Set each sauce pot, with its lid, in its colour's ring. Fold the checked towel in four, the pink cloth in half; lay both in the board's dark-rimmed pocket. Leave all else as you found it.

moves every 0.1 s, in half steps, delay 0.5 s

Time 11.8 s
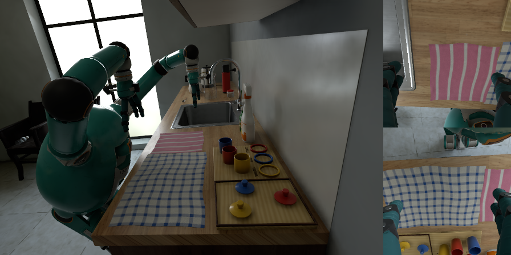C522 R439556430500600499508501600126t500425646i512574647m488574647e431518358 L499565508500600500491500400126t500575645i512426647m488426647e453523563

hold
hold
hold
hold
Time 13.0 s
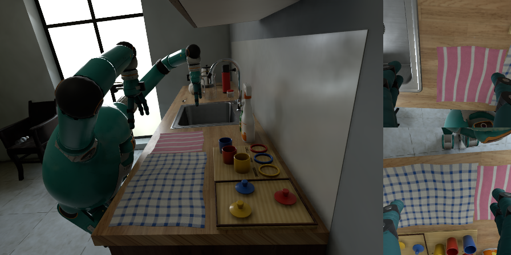C522 R443557435499600501511500599126t500427646i512571647m488571647e434519364 L501564513500600500491500400126t500575645i512426647m488426647e455523569

R578526491508546504500t500506500i500489500m500489500
R580528491508544504500t500507500i500495500m500495500
R580526491510544506500t500508500i500497500m500497500
R578526491510544506500t500499500i500498500m500498500
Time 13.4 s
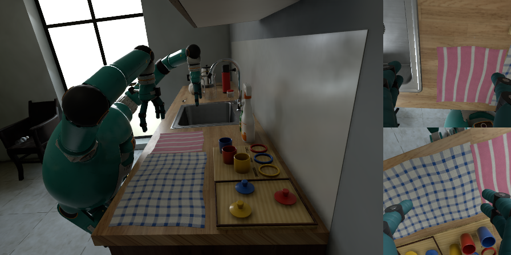C522 R458562434495600507538495592098t500441645i512556646m488556646e437523363 L501565513500600500491500400126t500575645i512426647m488426647e455523570

R578526491510544506500t500506501i500491500m500491500e516512507
R578526491510546506500t500504500i500499500m500499500
R580526491510546504500t500503500i500499500m500499500
R580528491508544504500t500502499i500503500m500503500
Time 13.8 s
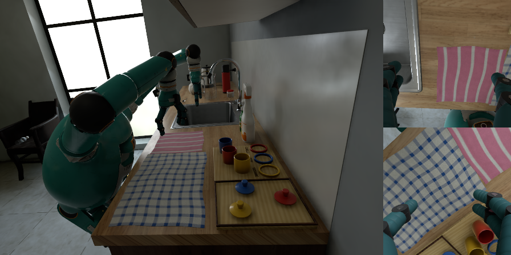C522 R476567432494599515568493573080t500448646i512546646m488546646e440528362 L501565513500600500491500400126t500575645i512426647m488426647e455523570

R578528493508544506500
R578526493510546506500t500501500i500502500m500502500e523512519
R578526491510544504500
R574524491508542504500
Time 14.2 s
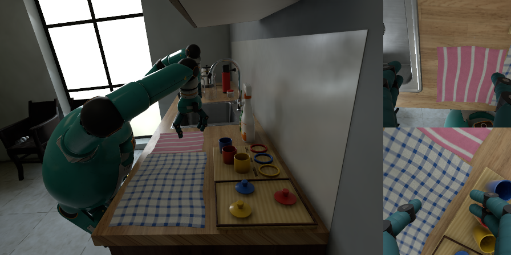C522 R493573430495597525589493545071t500454646i512541647m488541647e444531363 L501564513500600500491500400126t500575645i512426647m488426647e455523569

R568524493508540504500
R552518496506530504500
R532512497504520502500
R516504499
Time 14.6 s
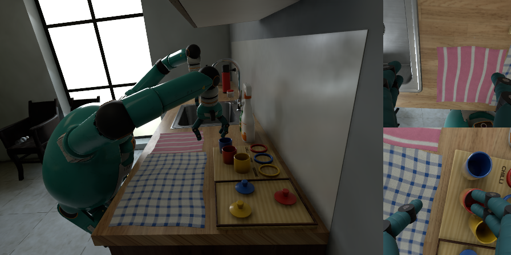C522 R511579429500595532599496512071t500455645i512543647m488543647e450535367 L501564513500600500491500400126t500575645i512426647m488426647e455523569

hold
hold
hold
R500510502
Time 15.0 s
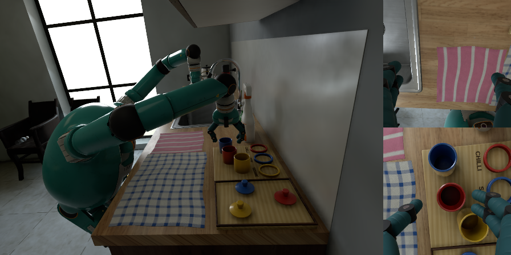C522 R524583427505593536599500486072t500455646i512544647m488544647e455539372 L501565513500600500491500400126t500575645i512426647m488426647e455523569

R500524504
R498540504e498506494
R500550506
R500548506
R500542504
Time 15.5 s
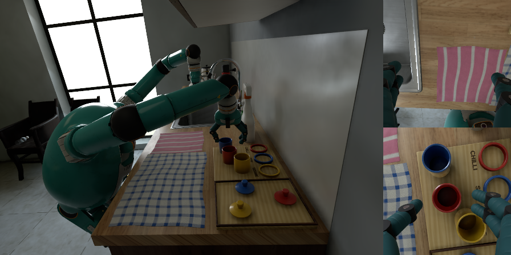C522 R525584427506593537599500483072t500455646i512544647m488544647e456539372 L501565513500600500491500400126t500575645i512426647m488426647e455523569

R500528500
R500518500
hold
hold
